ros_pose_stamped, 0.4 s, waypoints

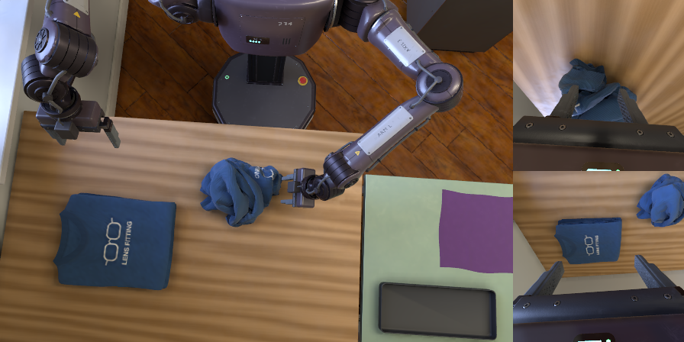R 472 -396 1235, 31 0 -95, 0 100 0, 110. L 528 73 887, 0 -47 -88, 100 -1 0, 61. Base. Camera 644 -22 2074, -14 0 -99, -5 100 1
right_pose: {position: {x: 0.4724, y: -0.3956, z: 1.2346}, orientation: {x: 0.002, y: 0.988, z: 0.000, w: 0.157}}
right_gripper: {position: 0.1100}
left_pose: {position: {x: 0.5277, y: 0.0727, z: 0.8871}, orientation: {x: 0.688, y: 0.684, z: -0.172, w: 0.170}}
left_gripper: {position: 0.0606}
base: {forward: 0.0000, left: 0.0000, turn_left: 0.000}

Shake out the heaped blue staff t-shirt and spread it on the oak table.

right_pose: {position: {x: 0.4724, y: -0.3956, z: 1.2345}, orientation: {x: 0.002, y: 0.988, z: 0.001, w: 0.157}}
left_pose: {position: {x: 0.5276, y: 0.0657, z: 0.8748}, orientation: {x: 0.688, y: 0.684, z: -0.173, w: 0.170}}
base: {forward: 0.0000, left: 0.0001, turn_left: 0.000}
